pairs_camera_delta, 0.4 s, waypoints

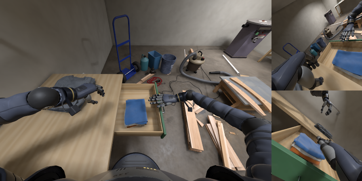R 186 123 699, -43 58 69, -90 -31 -30, 28, tips 55 104 75, 27 141 100, 4 153 102, -18 145 98, -40 123 85. L -201 42 493, 14 48 87, -51 78 -35, 34, tips 15 -23 125, 21 -72 125, 4 -72 125, -12 -72 122, -27 -74 109. Base. Head 0 49. Camera 1391, 0 -66 -75

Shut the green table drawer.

R: position x=+126 y=+22 z=+2 rotation rx=-0.2 ry=-2.3 rz=+1.6 grip=+1 thumb thumb_x=+0 thumb_y=+0 thumb_z=+0 index index_x=+0 index_y=+3 index_z=-4 middle middle_x=+0 middle_y=+0 middle_z=+0 ring ring_x=+0 ring_y=+1 ring_z=-1 little little_x=+0 little_y=+0 little_z=+0 | L: position x=+0 y=+0 z=+0 grip=+1 thumb thumb_x=+0 thumb_y=+0 thumb_z=+0 index index_x=+0 index_y=+0 index_z=+0 middle middle_x=+0 middle_y=+0 middle_z=+0 ring ring_x=+0 ring_y=+0 ring_z=+0 little little_x=+0 little_y=+0 little_z=+0 | base forward=+0 left=+0 turn_left=+0.0
